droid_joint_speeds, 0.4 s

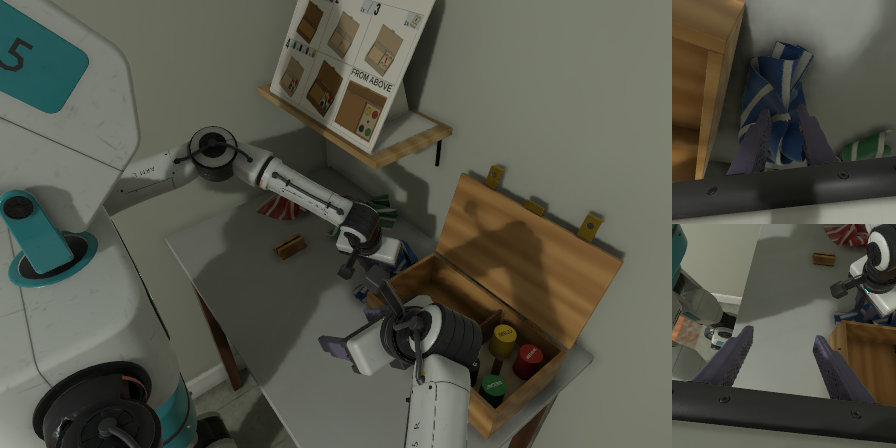R joints 75 73 -64 115 -55 72 -51, 389 -171 225, 0 71 -70, 100 0 0, 80. L joints 97 -5 -125 58 90 -66 -82, 624 42 39, 36 22 -91, -52 85 0, 34. Torso joints 321. Base. Camera 143 -538 818, 41 65 -64, 82 -58 -5

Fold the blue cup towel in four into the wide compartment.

[0.00, 0.00, 0.00, 0.00, 0.00, 0.00, 0.00, 0.38, -0.01, 0.00, 0.00, -0.01, 0.00, 0.00, -0.01, 1.00, 0.000, 0.000, 0.000, 0.000]
